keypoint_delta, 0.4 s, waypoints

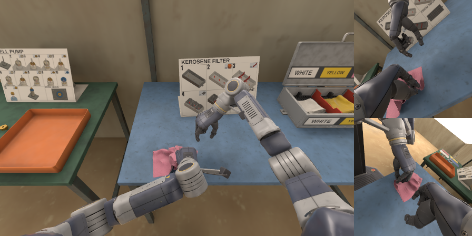R 120 539 417, 3 99 -10, -96 0 -27, 29, tips 15 16 124, 15 77 126, 6 44 74, -10 40 66, -22 39 60. L 51 585 315, 0 99 14, 0 14 -99, 0, tips 14 -39 126, 25 -49 125, 7 -53 126, -10 -43 56, -22 -42 51. Base. Head 0 45. Camera 616, 0 71 70, 100 0 0

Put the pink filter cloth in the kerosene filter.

R500500500504500501496500499t500500500i501500500m500500500r500500500l500500499 L504481501499500496499499505t503477491i496510496m498509495r500500500l500500500 B500500500
